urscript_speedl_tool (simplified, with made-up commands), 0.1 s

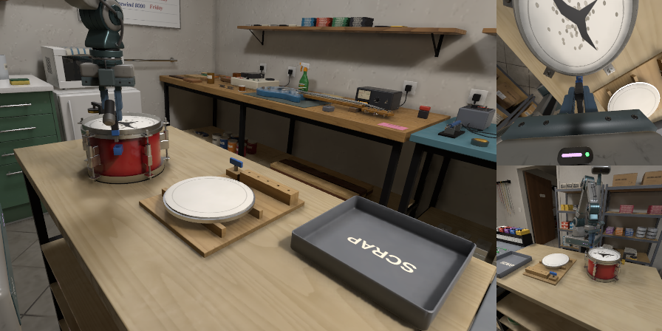R -321 186 745, 0 100 0, 97 0 26, 15. Base. Camera 381, 2 37 93, 100 -6 0

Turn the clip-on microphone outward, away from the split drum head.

speedl(in_tool([-0.001, 0.000, 0.005, 0.00, 0.00, 0.05]), a=5)
rq_move(255)
set_base([0.000, 0.000, 0.00])
